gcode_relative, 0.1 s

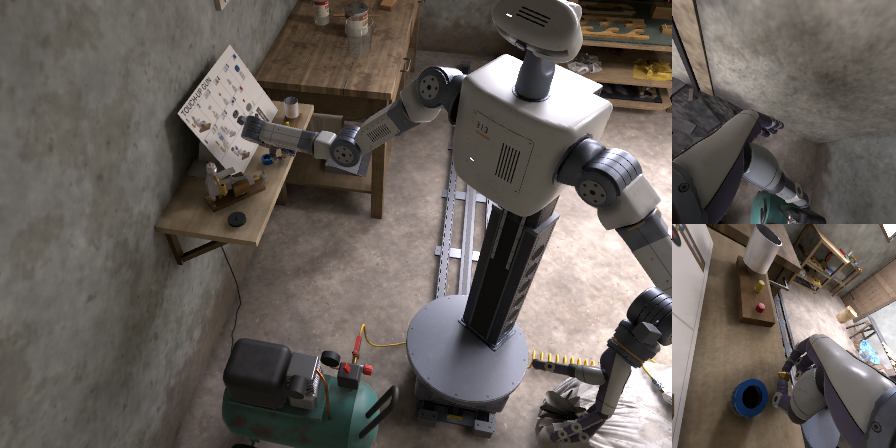R 243 -733 6, 0 0 -100, -100 -4 0, 3, tips 18 33 106, 19 58 108, 6 44 65, -10 41 57, -21 40 52. L 493 410 352, 61 -64 -47, -45 -76 46, 96, tips 15 12 123, 21 -106 124, 4 -106 125, -13 -107 122, -28 -104 102. Base. Camera 984 483 1215, -42 -53 -74, -76 65 -3

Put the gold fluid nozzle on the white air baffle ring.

T1 G91 G1 X3.9 Y0.1 Z4.7 A-1.2 B-1.6 C1.5 S0.0
T1 M100 (middle) 0.0 1.0 -1.5
T1 M100 (little) -0.5 1.2 -1.6
